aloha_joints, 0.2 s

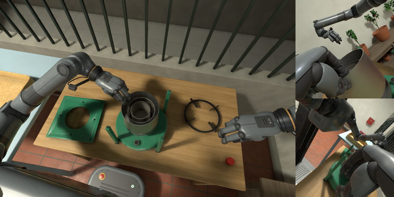R joints 2 95 18 88 150 -115 -81, 377 -436 1024, -11 23 -97, -23 94 25, 26, tips 16 26 123, 25 68 124, 6 68 125, -13 40 67. L joints 41 42 -25 119 108 -69 -36, 445 -35 964, -9 -48 -87, 18 86 -49, 0, tips 17 -40 123, 24 -53 125, 6 -54 124, -14 -42 56. Torso joints 537. Base. Camera 180 -206 1520, 48 12 -87, 26 -96 1
[0.710, 0.729, -0.439, 2.079, 1.884, -1.197, -0.634, 0.00, 0.017, -0.040, 0.123, 0.024, -0.053, 0.125, 0.006, -0.054, 0.124, -0.014, -0.042, 0.056, 0.029, 1.657, 0.311, 1.536, 2.622, -2.005, -1.408, 0.27, 0.016, 0.026, 0.123, 0.025, 0.068, 0.124, 0.006, 0.068, 0.125, -0.013, 0.040, 0.067, 0.537, 0.000, 0.000, 0.000]

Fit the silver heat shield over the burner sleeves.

[0.709, 0.726, -0.439, 2.070, 1.887, -1.198, -0.643, 0.00, 0.021, -0.066, 0.111, 0.023, -0.038, 0.118, 0.006, -0.041, 0.117, -0.013, -0.042, 0.057, 0.029, 1.657, 0.312, 1.536, 2.622, -2.005, -1.408, 0.27, 0.017, 0.026, 0.123, 0.026, 0.068, 0.124, 0.006, 0.068, 0.125, -0.013, 0.040, 0.066, 0.537, 0.000, 0.000, 0.000]
